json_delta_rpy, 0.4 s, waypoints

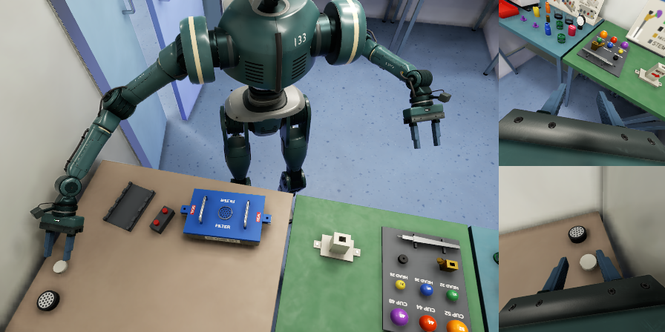R 438 -725 912, 80 -29 -52, -35 -94 -1, 52. L 307 470 1004, 82 -1 -57, 0 -100 1, 57. Base. Camera 835 -178 1840, -55 7 -83, 16 99 -3

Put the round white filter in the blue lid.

{"right": {"position": {"x": 3.3, "y": -12.9, "z": -2.7}, "rotation": {"roll": -0.7, "pitch": 0.1, "yaw": -1.6}}, "left": {"position": {"x": -0.1, "y": 0.1, "z": 0.0}}}
